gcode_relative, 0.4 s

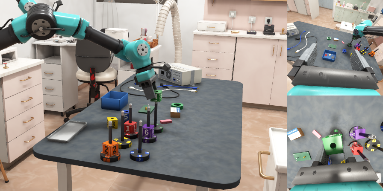R 844 -399 158, 29 -19 -94, -54 -84 0, 40. L 574 18 383, 88 -42 -22, -43 -90 -2, 94. Camera 393 -1702 563, 29 91 -29, 96 -29 3

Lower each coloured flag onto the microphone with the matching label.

T1 G91 G1 X0.0 Y-0.1 Z-38.1 A0.0 B0.0 C0.0 S29.8
